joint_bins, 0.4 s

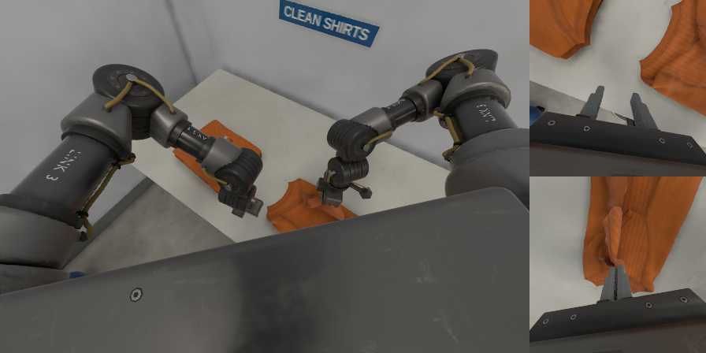R joints 81 39 -119 138 -70 -30 120, 304 -264 154, 0 0 -100, -91 41 0, 2. L joints 85 -10 -122 117 -68 -28 -1, 333 3 142, 17 -5 -98, -59 -81 -6, 48. Torso joints 888. Base. Head -12 62. Camera 113 -14 765, 46 -10 -88, -21 -98 0

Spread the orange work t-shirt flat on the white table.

138 153 134 115 133 147 110 12 128 128 128 128 128 128 128 111 128 128 128 128 128 128
